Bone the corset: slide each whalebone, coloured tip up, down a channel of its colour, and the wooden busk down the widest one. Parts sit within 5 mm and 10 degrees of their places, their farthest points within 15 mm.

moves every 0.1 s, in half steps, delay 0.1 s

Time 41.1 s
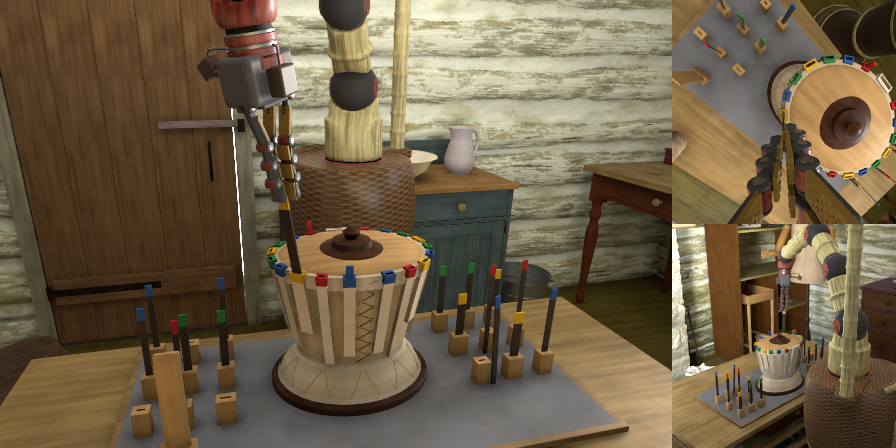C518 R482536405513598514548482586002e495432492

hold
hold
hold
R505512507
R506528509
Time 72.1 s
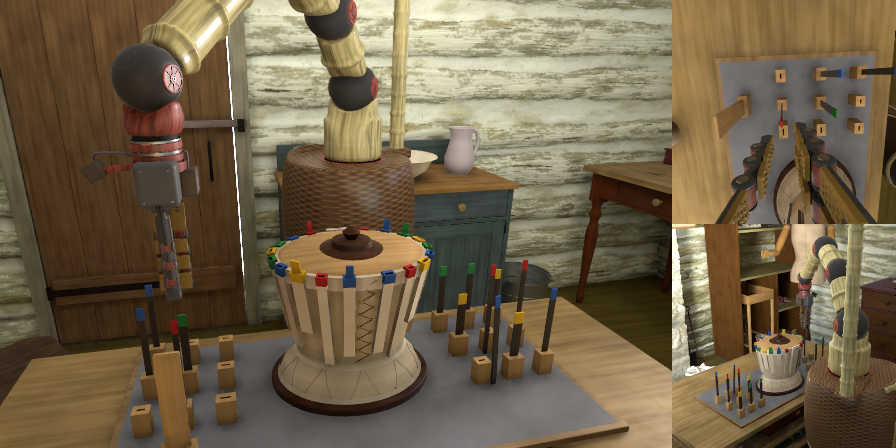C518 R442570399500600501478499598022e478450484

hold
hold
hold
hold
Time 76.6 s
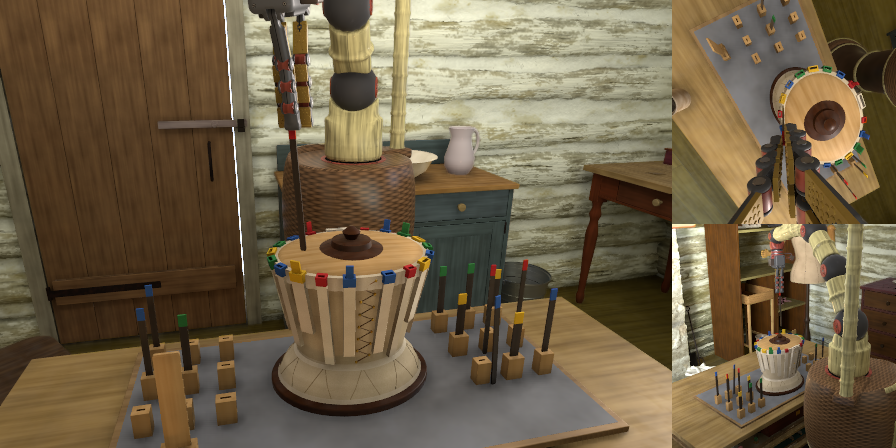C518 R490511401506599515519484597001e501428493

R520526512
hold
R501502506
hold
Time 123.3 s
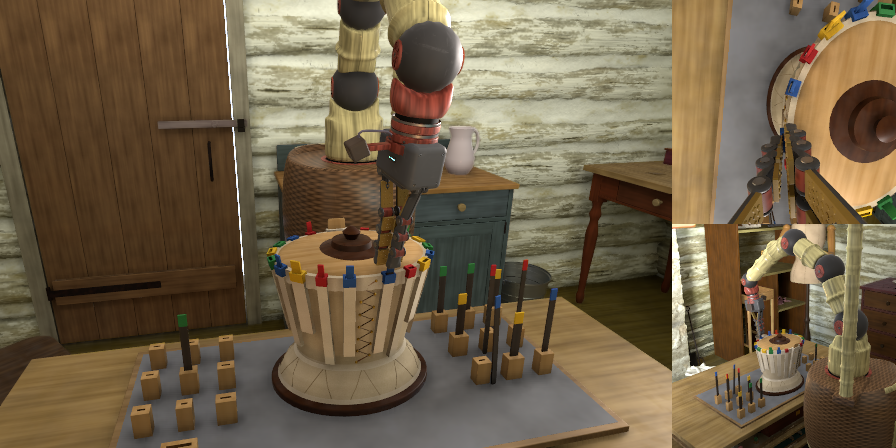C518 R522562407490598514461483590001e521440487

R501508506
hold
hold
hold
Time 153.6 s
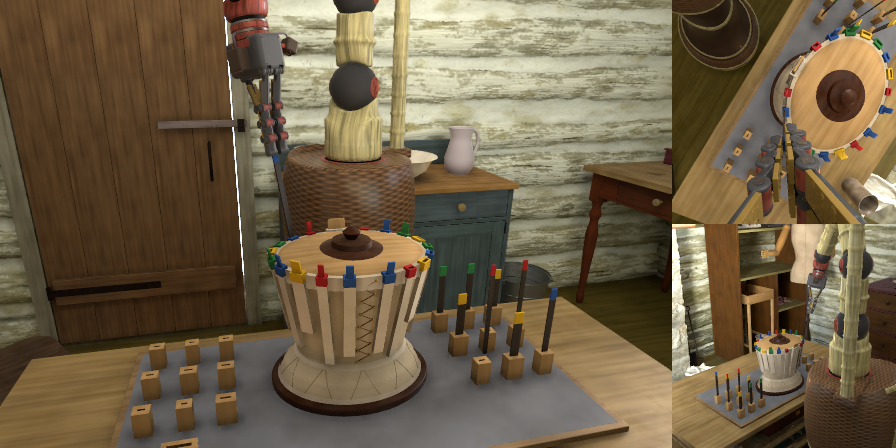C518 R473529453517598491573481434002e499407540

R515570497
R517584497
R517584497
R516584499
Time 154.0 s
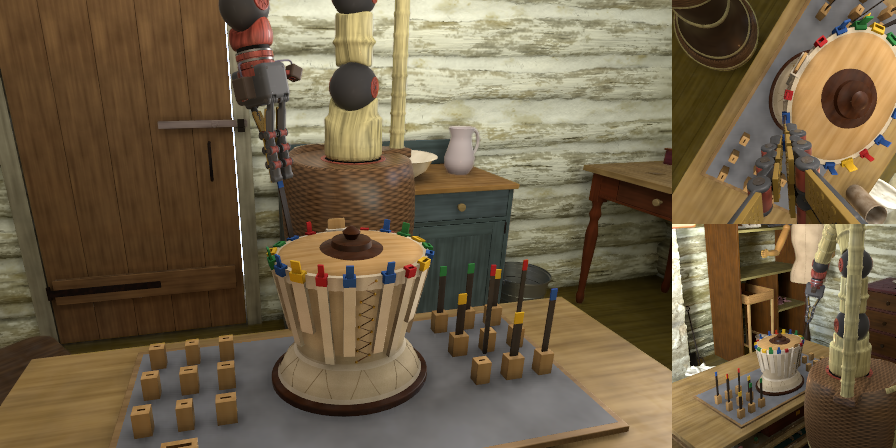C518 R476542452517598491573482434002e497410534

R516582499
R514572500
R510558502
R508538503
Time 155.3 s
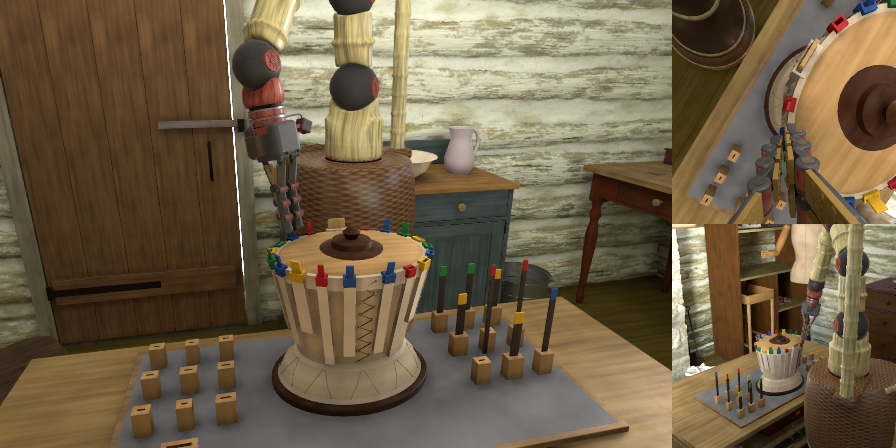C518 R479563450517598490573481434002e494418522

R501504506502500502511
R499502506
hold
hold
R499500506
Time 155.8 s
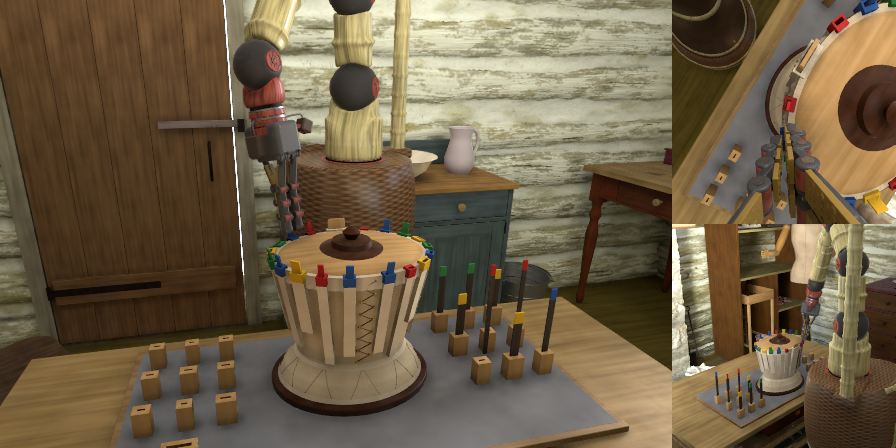C518 R479563450517598491573482434002e494418522

R501494504500500500515
R501480504
R499466506
R495454507500502500500
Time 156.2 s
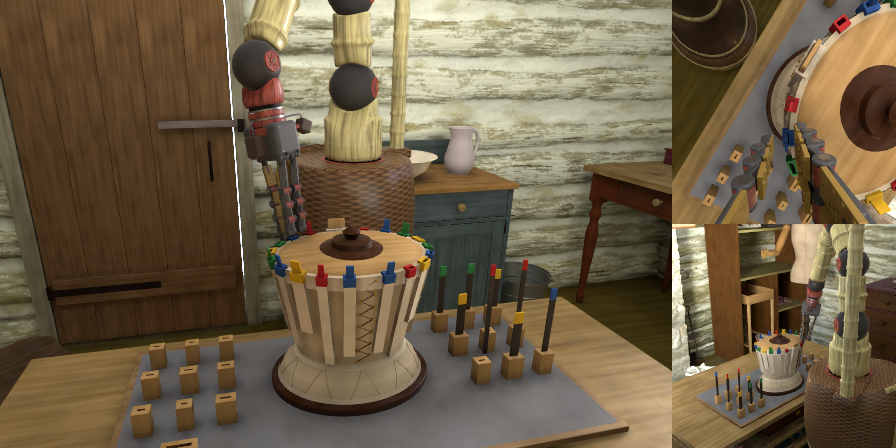C518 R479563450517598491573482434023e494418522

R499450508
R520466503502504500500
R546484502504508503500
R579496500506514503500
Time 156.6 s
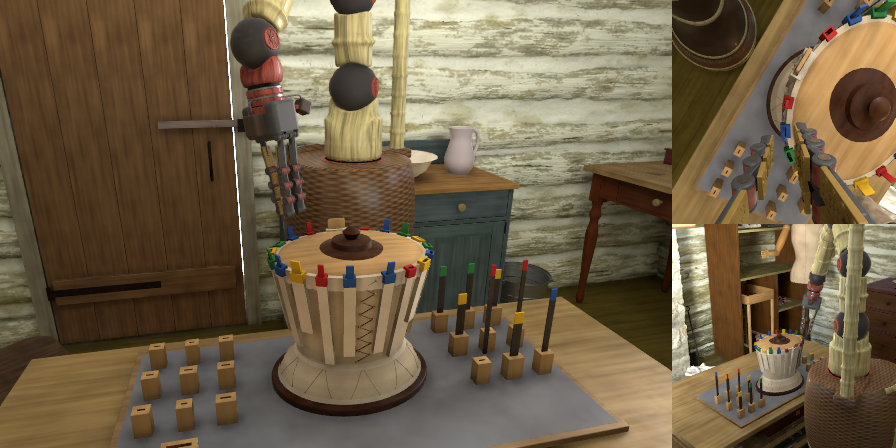C518 R480554451516598491572482433023e496414527

R602496498504518503500
R613498502506518503500
R613496502506518503500
R613496502504520503500
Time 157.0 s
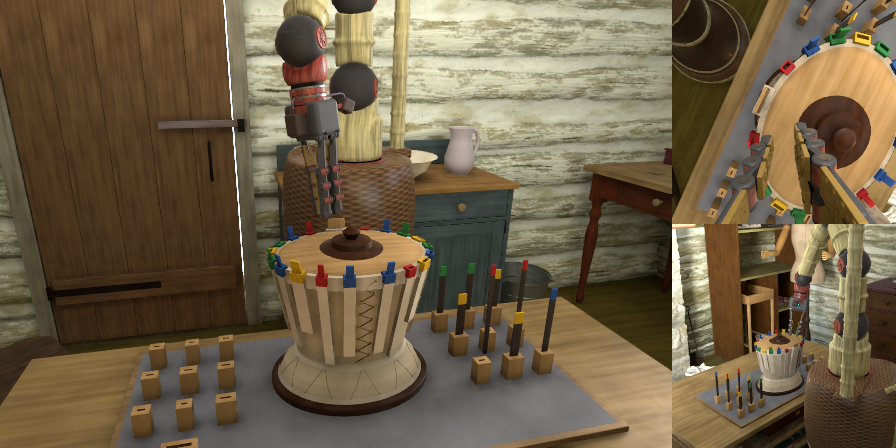C518 R499554450513599493564487424023e505413528

R614496500504520503500
R614496500504520503500
R614496500504520503500
R616496500504520503500
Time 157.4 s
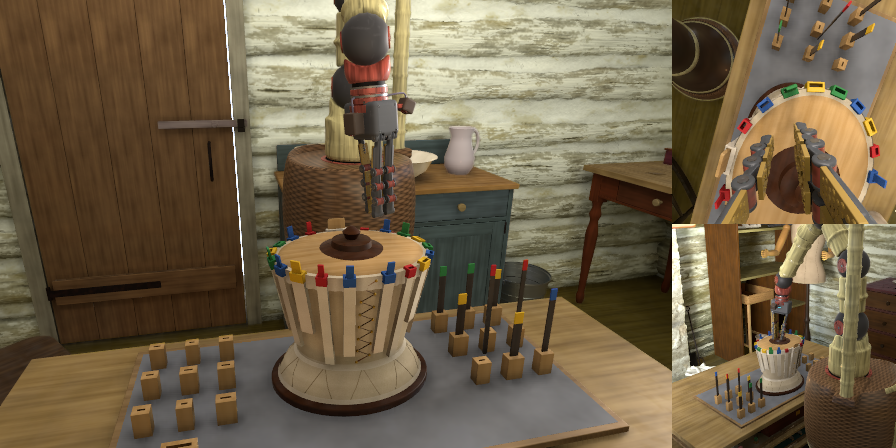C518 R522554450508600495553492415023e514412528

R616498500504520503500
R614506500504520503500
R612516499504520503500
R608532501504520503500
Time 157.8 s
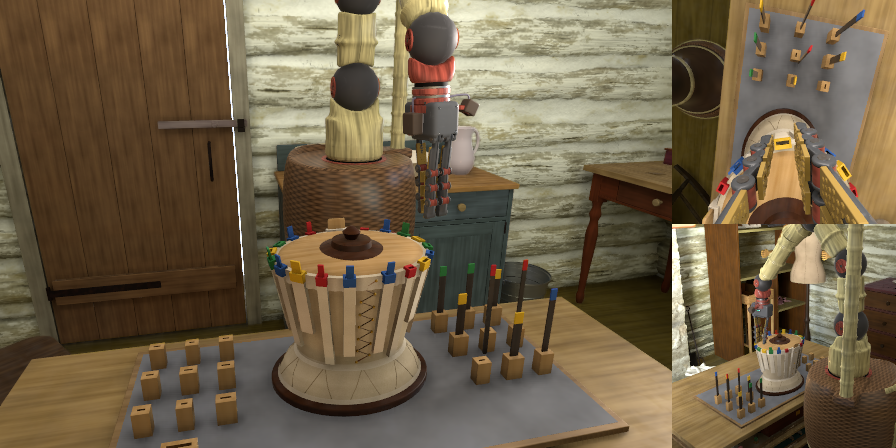C518 R549555449503600497539496408023e528415523

R602544500504520503500
R591554500504518503500
R577554499502516500500
R548548502500510500500
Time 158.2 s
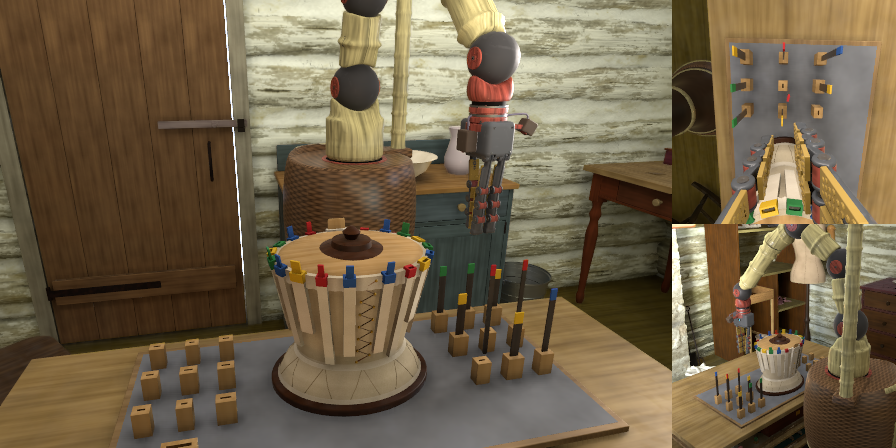C518 R568563448500600500527500404023e537420517

R520536502
R502518500500502498500
hold
hold
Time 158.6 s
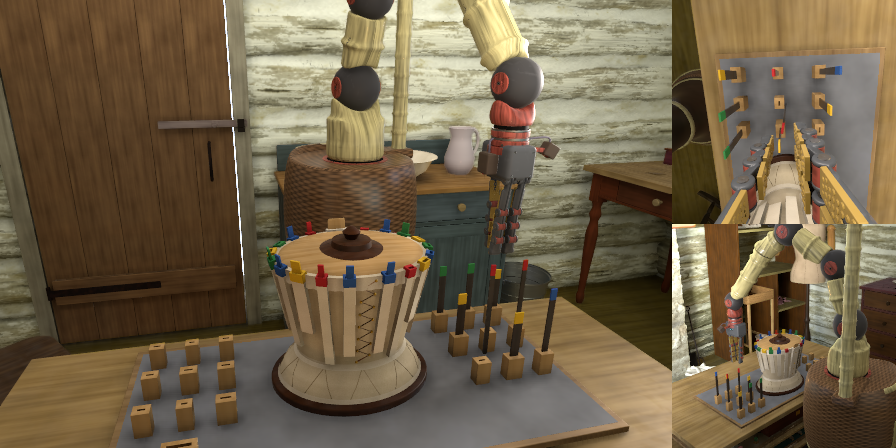C518 R575572448499600500522500403023e543426512

R496498501
hold
hold
R496498501
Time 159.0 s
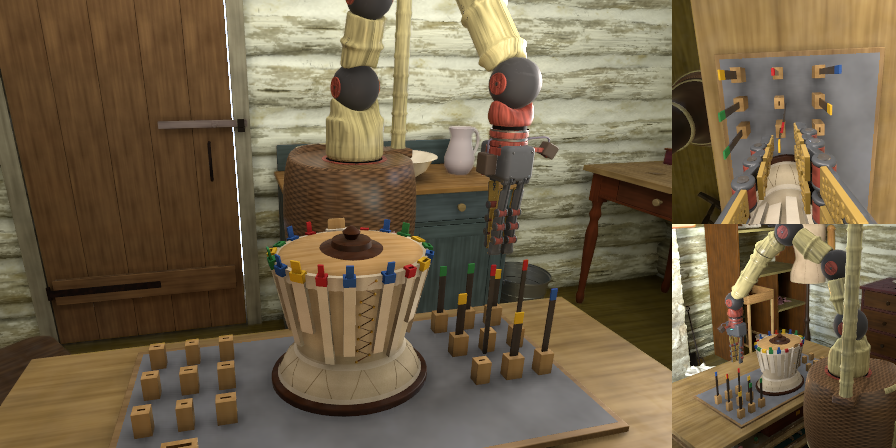C518 R575572448500600500522500403023e543426512

R494498501
hold
hold
hold
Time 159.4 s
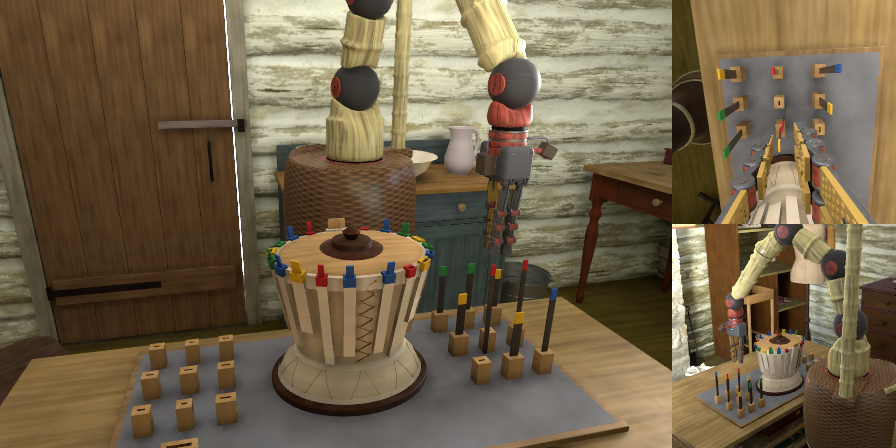C518 R575572448500600500522500403023e543426512

R498498500500504500500
R498502502500510500500
R500506502498518500500
R499512504498526500493
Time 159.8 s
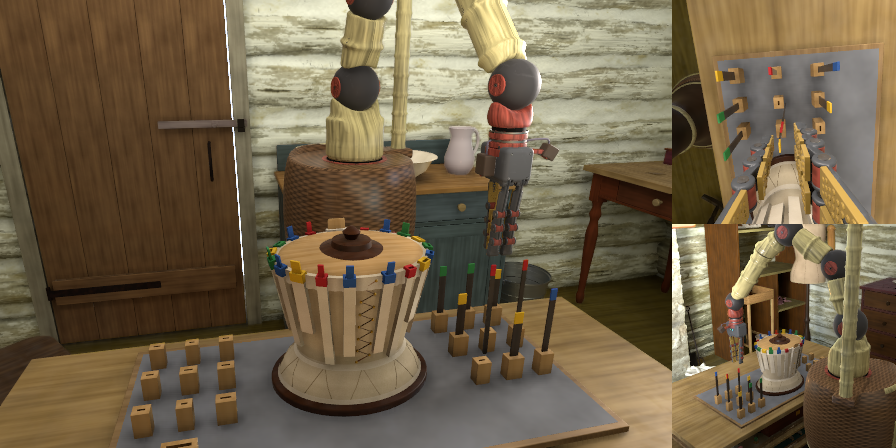C518 R575573448500600500517500402023e543426512

R499514504500530500500
R499514504500530500500
R499516504500524500500
R499518504500516498500
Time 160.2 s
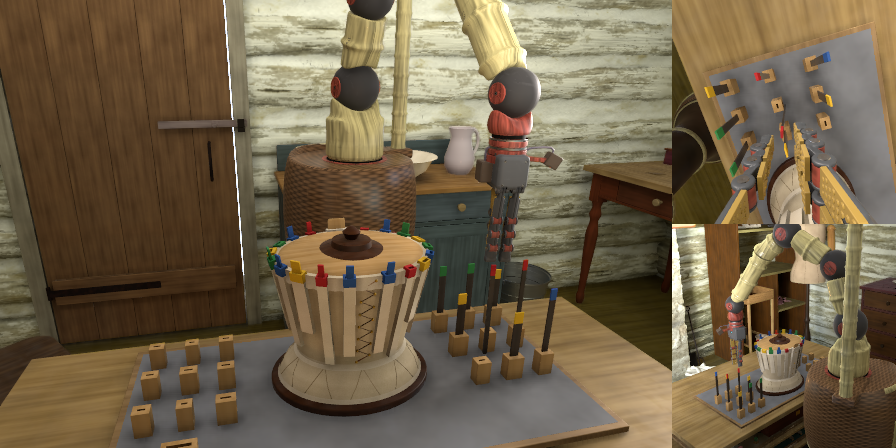C518 R575576448500600500497500400021e544427510

R500524502500508498500
R498528500498504500484
R496522501
R498508502
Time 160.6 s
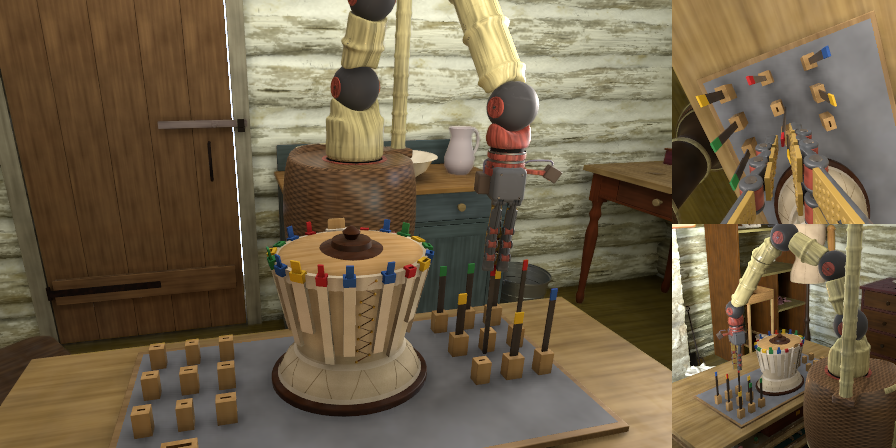C518 R575582449500600500491500400009e545430508

R498498502
hold
hold
hold
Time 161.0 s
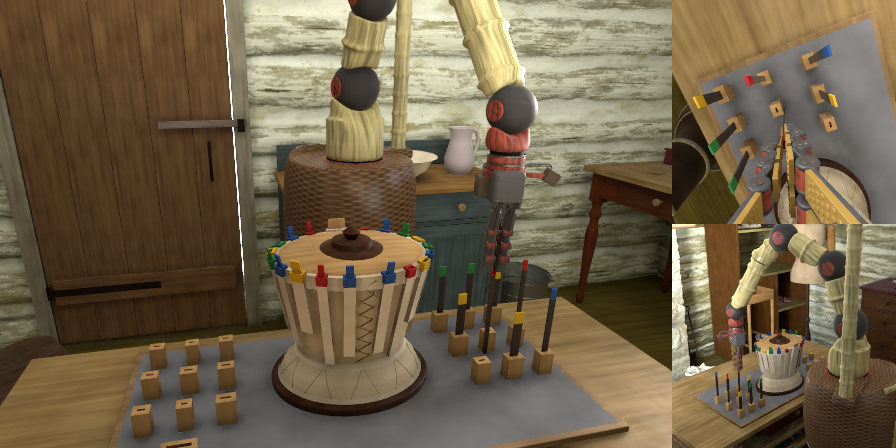C518 R575582449500600499491499400002e545431507

R498496502
R498490502
R498476502
R498460502
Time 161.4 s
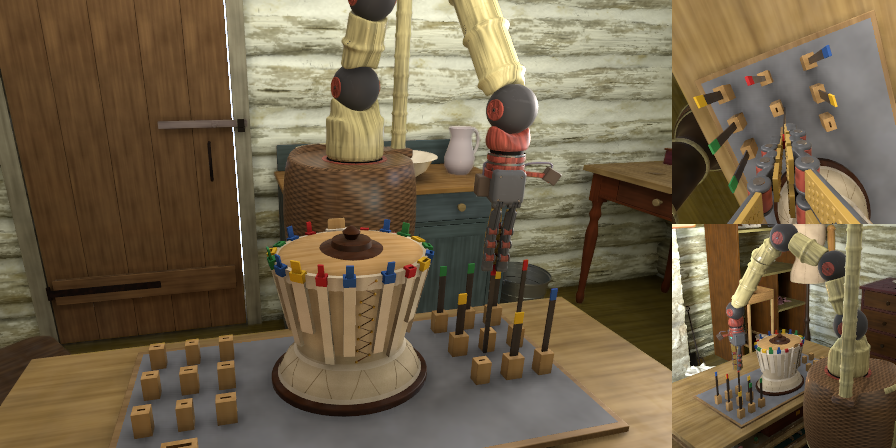C518 R576581449500600499491499400001e545430508

R498446502
R496434499
R493416495502496500500
R488402488504490503500
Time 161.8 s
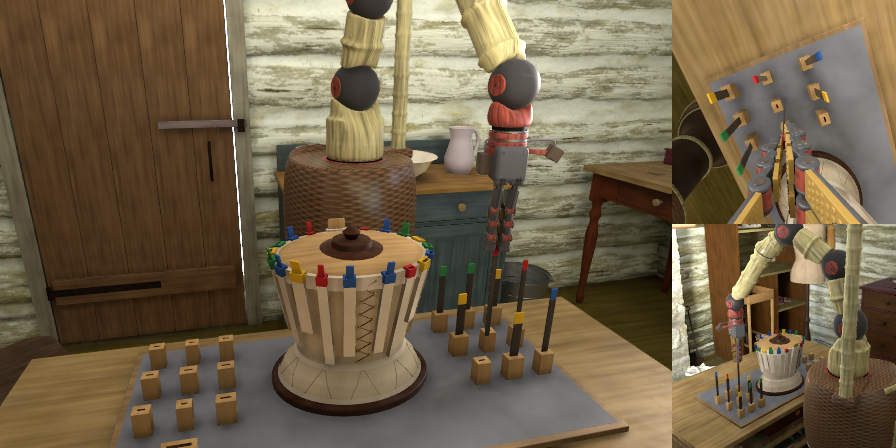C518 R575570449500600499491499400001e543425513

R481392478504482503500
R473390469505474505500
R466392464507472505500
R460394461507472505500
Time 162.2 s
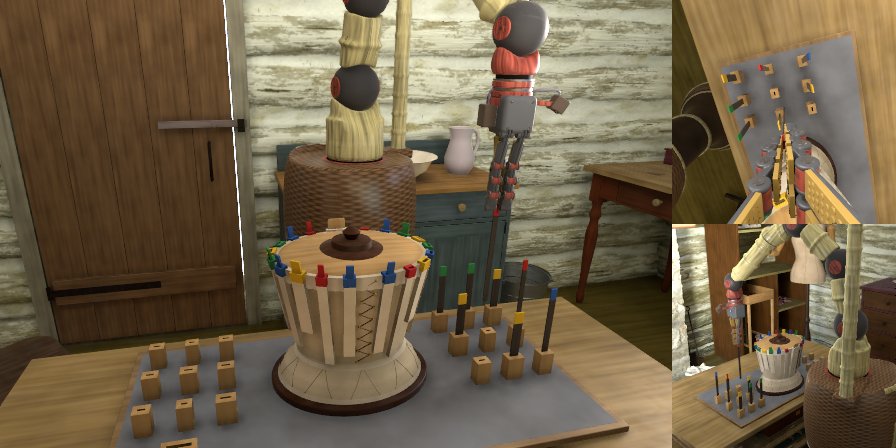C518 R571549444498600502506502400001e537418519

R455396456505470505500
R453398455505470505500
R451402455507470505500
R449406453507470505500
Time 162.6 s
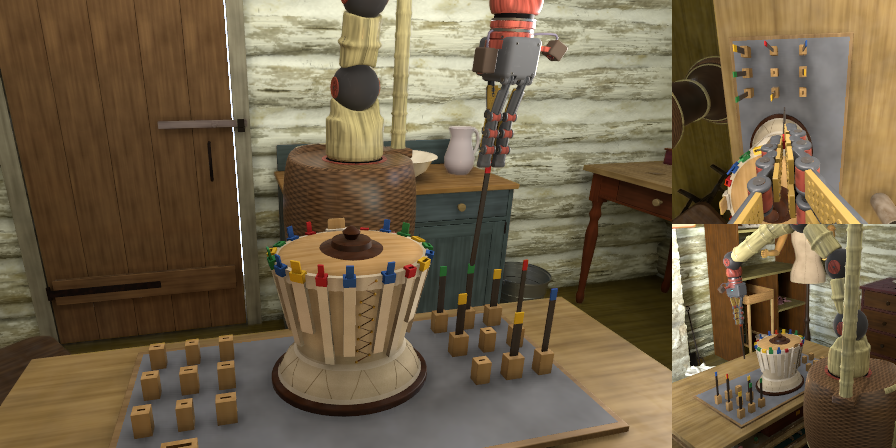C518 R563528435494600505526506404001e533414520

R441416445508470503500
R430430439508470503500
R420456433508468503500
R415478430508470503500
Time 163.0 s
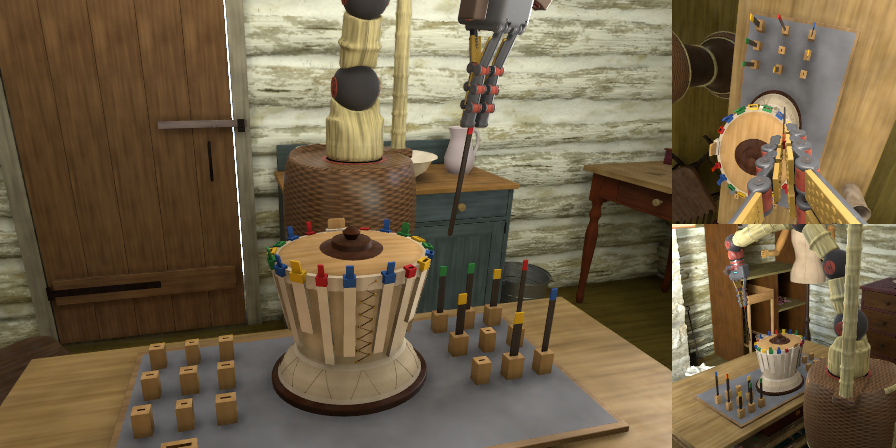C518 R550512423491599509546512412001e529414516

R418498437508474503500
R430512449506478503500
R456524474502486502500
R479526494500494502500
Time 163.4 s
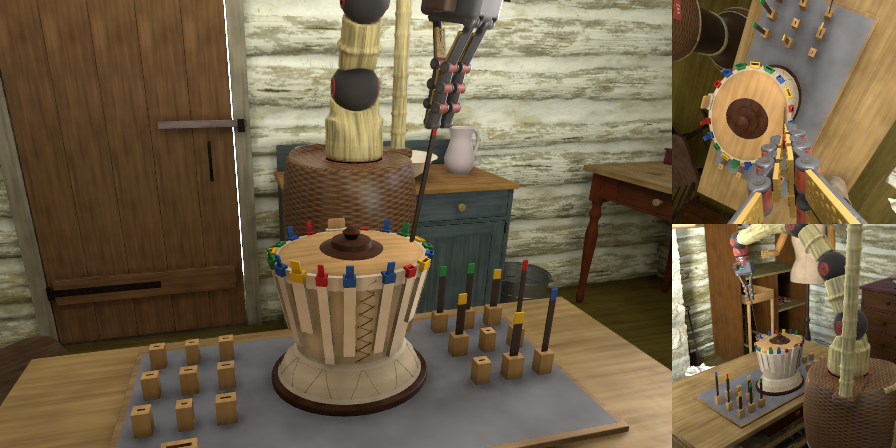C518 R535512411487598512561517422001e525420505

R495516505
hold
hold
hold
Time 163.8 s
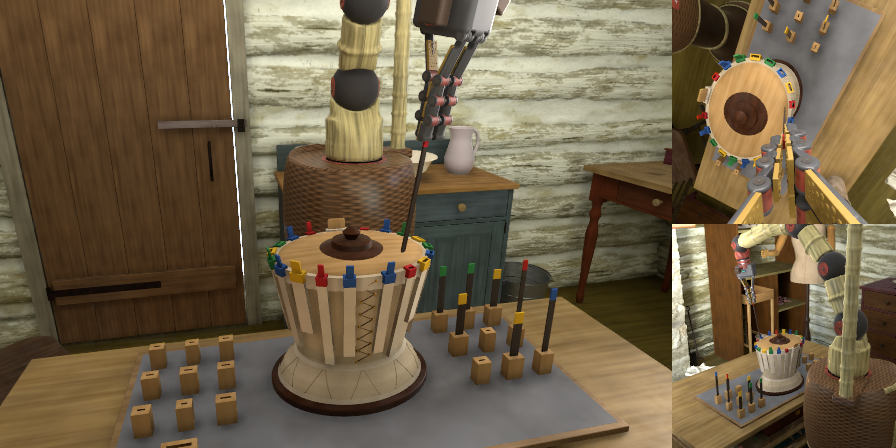C518 R533515411487598512561517423001e525421503

hold
hold
R501496504
R503496507
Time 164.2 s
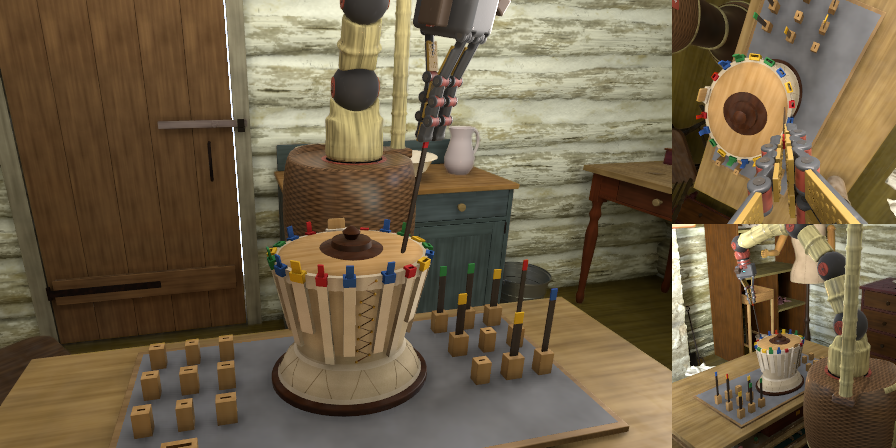C518 R533516410487598512561517423001e525421503

hold
hold
hold
hold
R502498500
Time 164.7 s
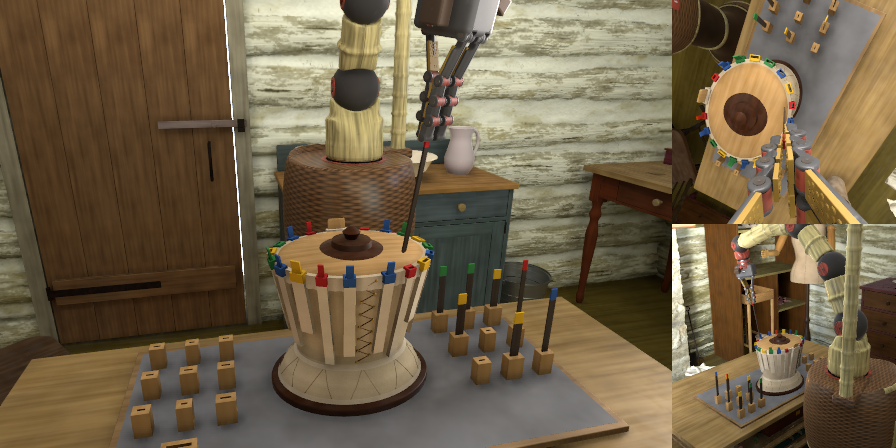C518 R534516411487598512561517423001e525421503

R504502499
R507504497
R507504497
R507504497
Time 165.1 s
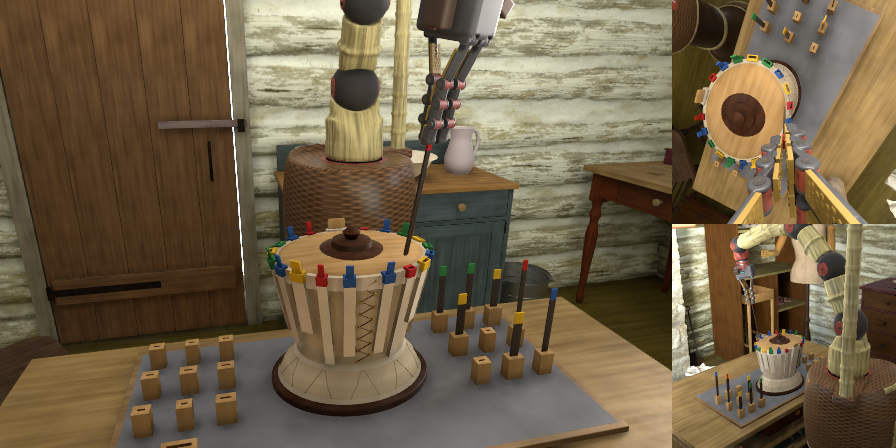C518 R535517410487598512561518423001e525422502

R505504497
R505504497500500498500
R505504497
R504506499
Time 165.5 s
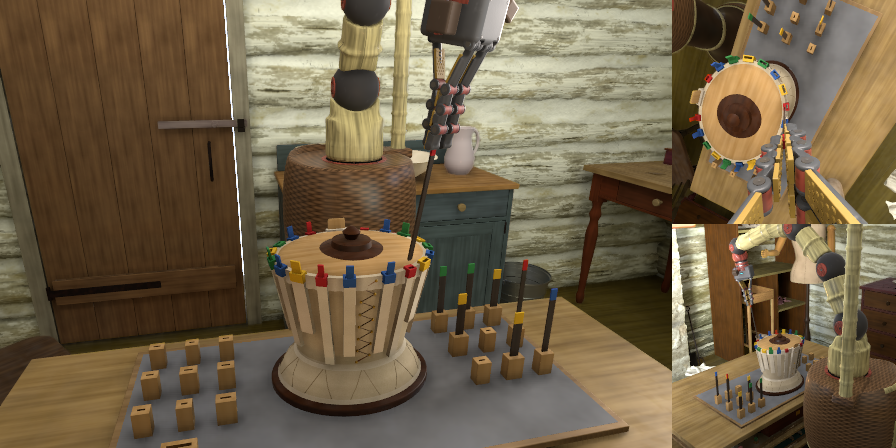C518 R536518408487598512561517423001e526423501

R504506501
R504508503
R501508504
R499508506502500500500
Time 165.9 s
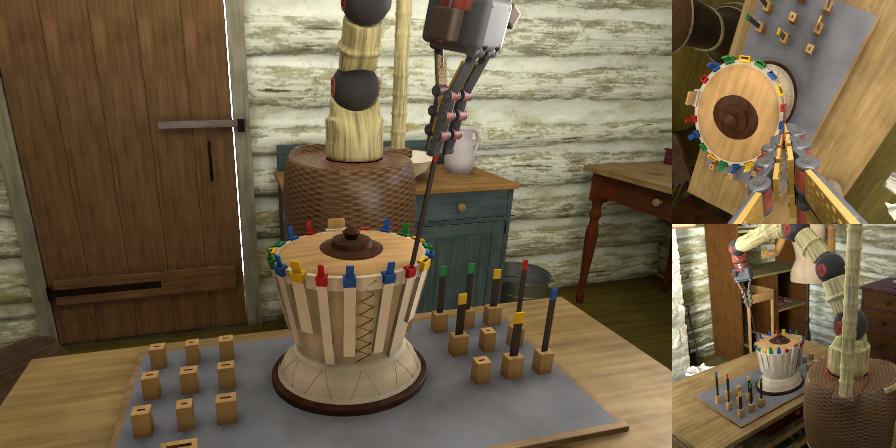C518 R536520408487598512562517423001e526424500

R497508506
R497508504
R499506504
R499504504
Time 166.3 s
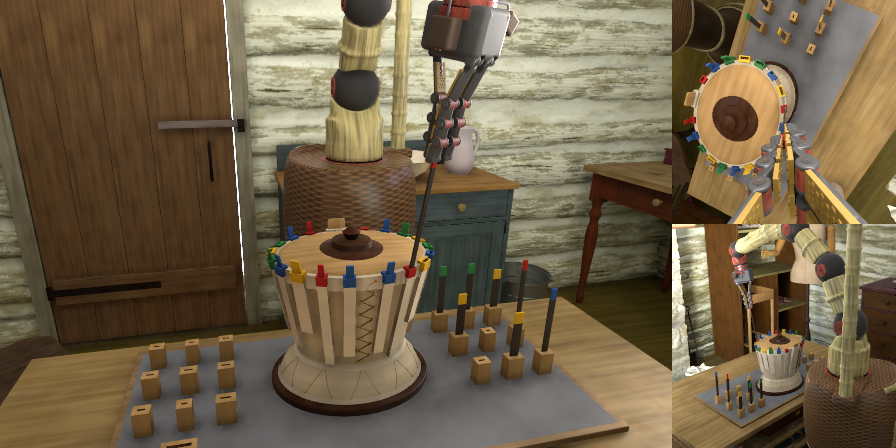C518 R536523408487598513562518423001e526425499

hold
hold
hold
R499510506
R497524508
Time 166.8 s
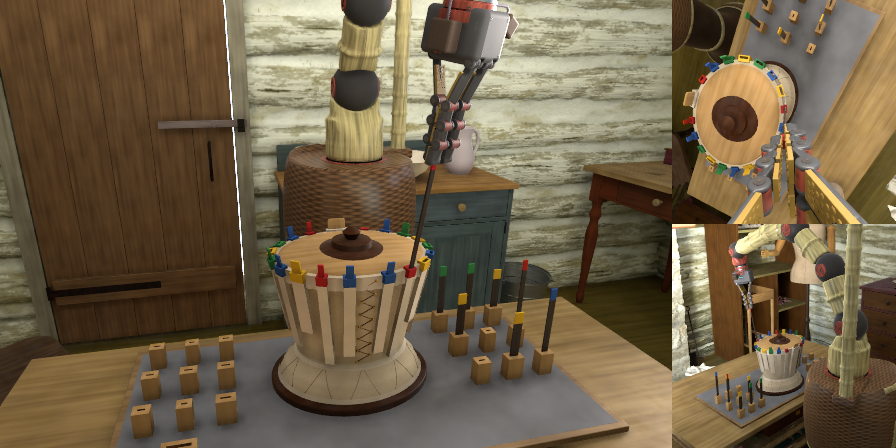C518 R536524408487598513561518423001e526425499

R492546511
R490562512
R490574512
R490578512
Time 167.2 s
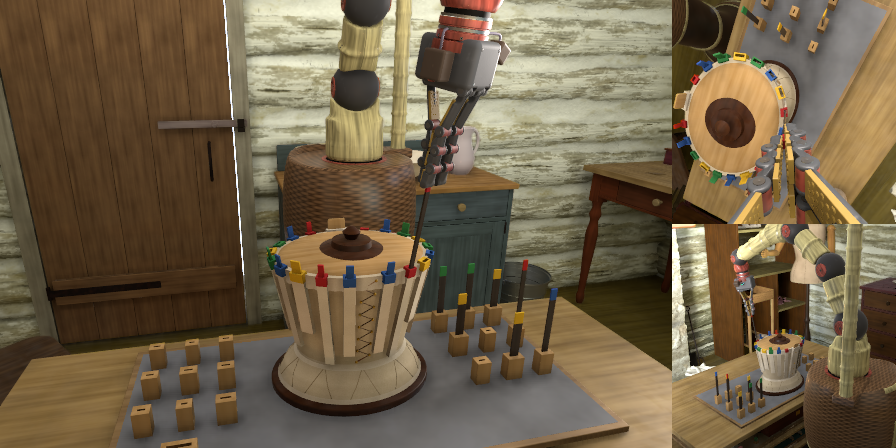C518 R535533409487598513561518423001e526427497

R488578512
R485582514
R485580514
R485576514
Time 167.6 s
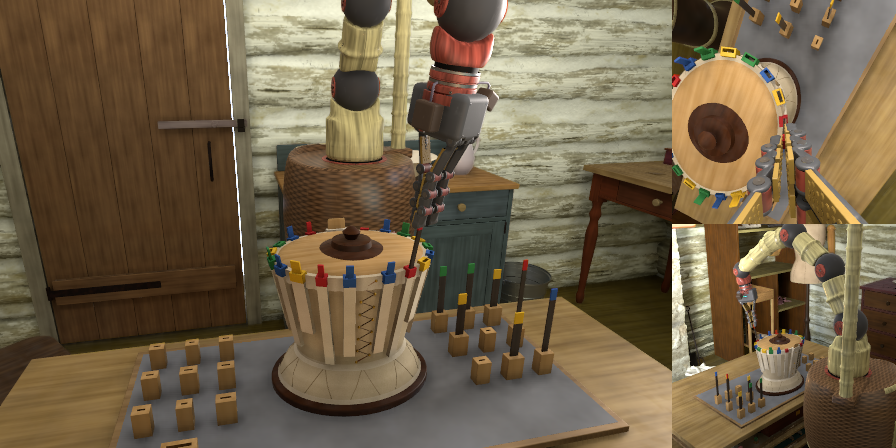C518 R533549411487598513562518423002e526431494

R488566512
R490552510
R492532509
R493516507
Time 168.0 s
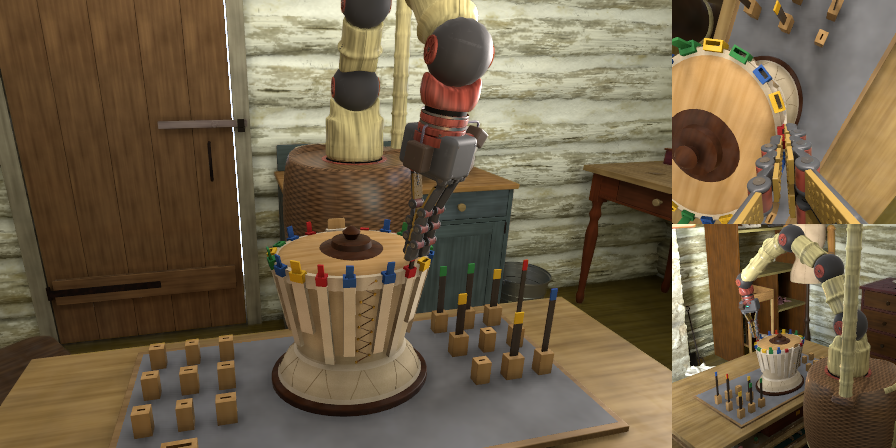C518 R531561412488598513562518423001e526435491

R495508505
R495508505
R495506505
R495504505
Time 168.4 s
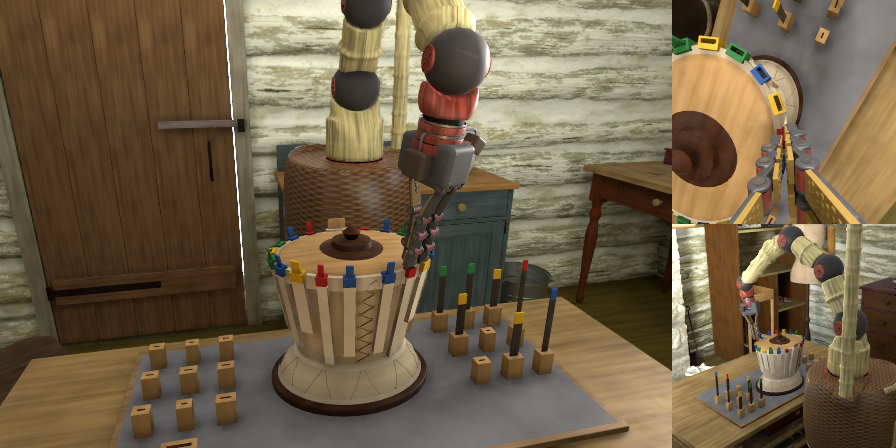C518 R531563413488598513562518423001e526436490

hold
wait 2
R495502505
R495506505
R495510505
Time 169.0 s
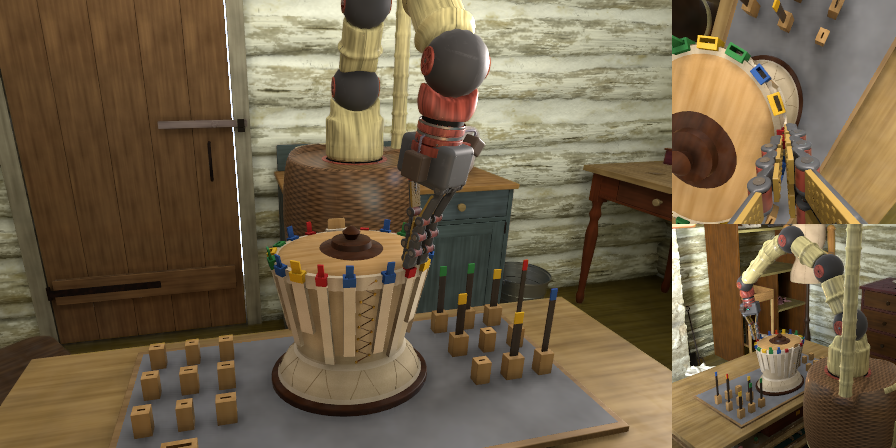C518 R531564413488598513562518423001e526436490

R495510505
R497496504
hold
hold
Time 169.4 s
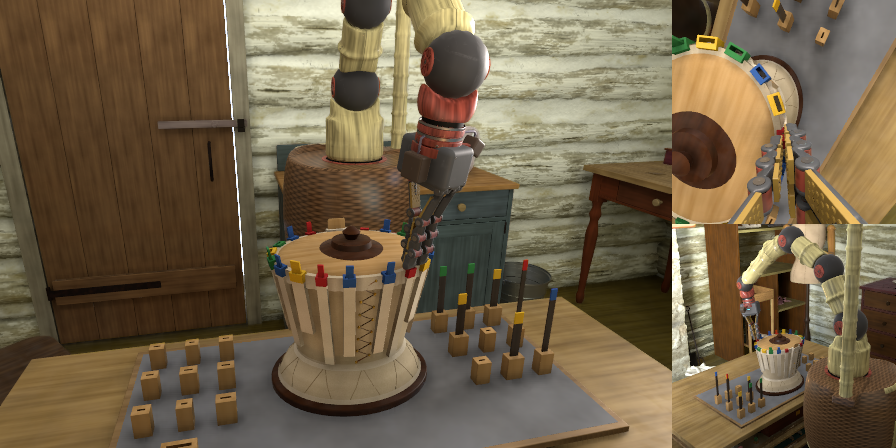C518 R531564413488598513562518423001e526436490

hold
hold
hold
R497496504500500500511
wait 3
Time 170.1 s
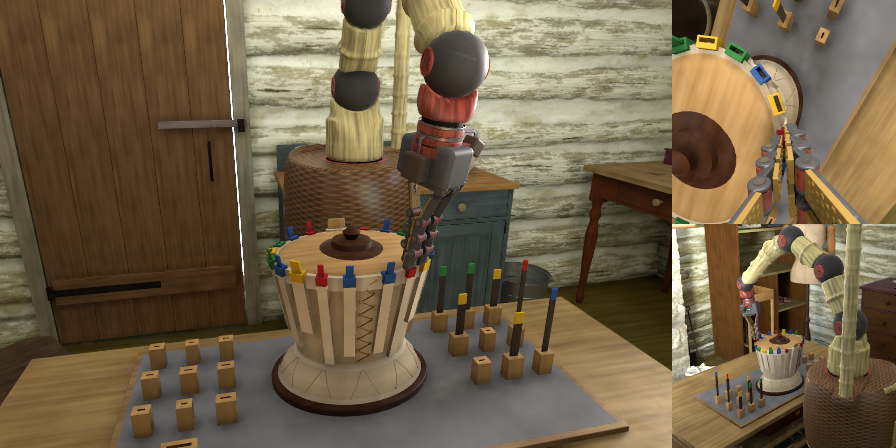C518 R531564413488598513562517423002e526436490

hold
hold
hold
hold
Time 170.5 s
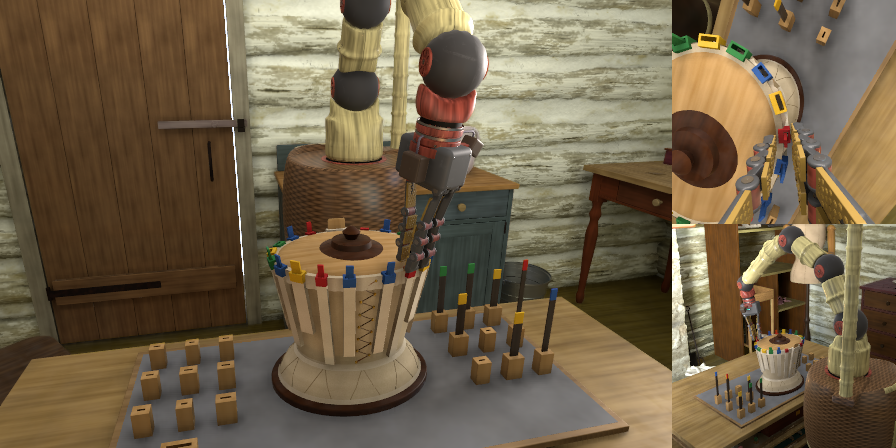C518 R530564413488598513562518423017e525436490

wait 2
R499494504
hold
R502486502500500500505
R504474501
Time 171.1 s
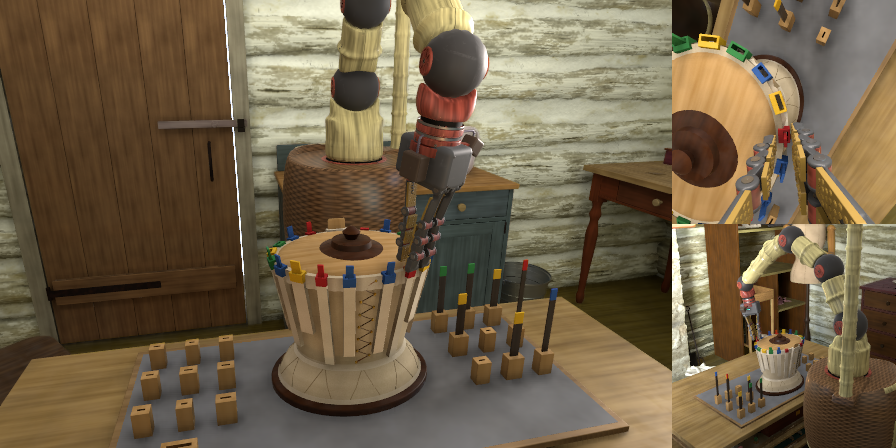C518 R530563413488598513562518423017e525436490

R507460497
R506452499
R513458508498504500500
R525476529496508499500
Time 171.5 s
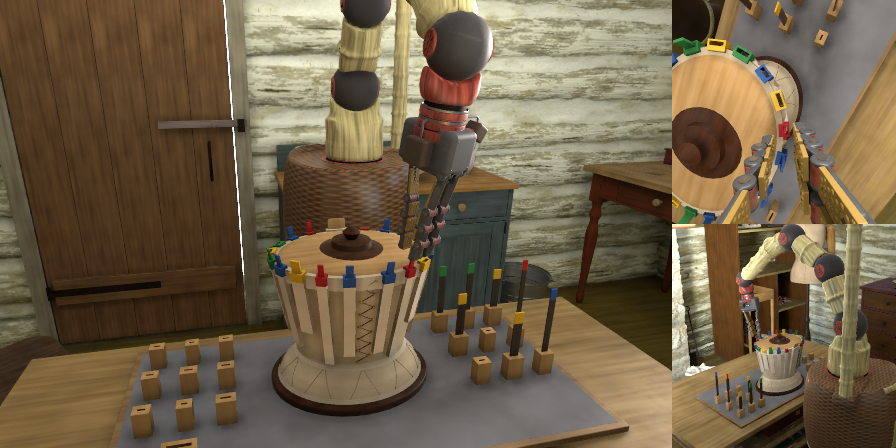C518 R531557412488598513562518423022e526434492

R543492554494512499500
R562496574494516499500
R574496588492520497500
R577498593493522495500
